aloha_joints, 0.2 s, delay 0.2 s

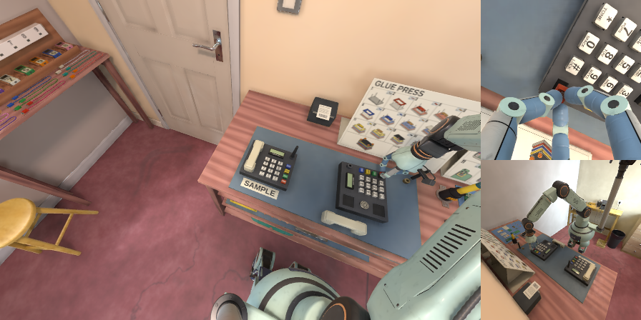R joints 19 41 85 4 47 -114, 524 -190 879, 0 0 -100, -4 100 0, 6, tips 0 -7 146, 12 7 147, -11 6 147. Torso joints 276. Base. Camera 33 235 1508, 44 18 -88, 38 -92 0
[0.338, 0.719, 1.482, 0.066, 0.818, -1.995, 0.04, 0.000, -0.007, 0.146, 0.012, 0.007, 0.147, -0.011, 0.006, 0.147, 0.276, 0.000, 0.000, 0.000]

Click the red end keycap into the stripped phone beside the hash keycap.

[0.342, 0.738, 1.490, 0.077, 0.785, -2.000, 0.00, 0.000, 0.000, 0.143, 0.000, 0.000, 0.140, 0.001, -0.001, 0.140, 0.276, 0.000, 0.000, 0.000]
